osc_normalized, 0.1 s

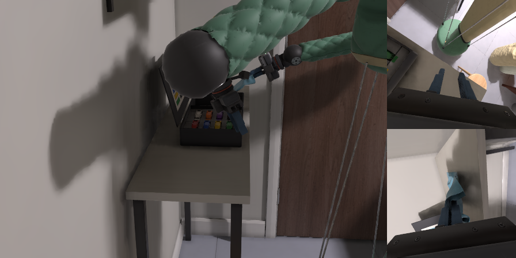R 772 -259 85, 73 51 -45, -37 -26 -89, 3. L 386 306 105, -34 -24 -91, -83 54 16, 34. Base. Camera -383 1341 593, 63 -69 -35, -74 -67 -2

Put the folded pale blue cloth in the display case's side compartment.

[0.013, 0.012, 0.047, -0.045, 0.056, 0.000, 1.00, 0.000, 0.000, 0.000, 0.000, 0.000, 0.000, 0.39, 0.000, 0.000, 0.000]
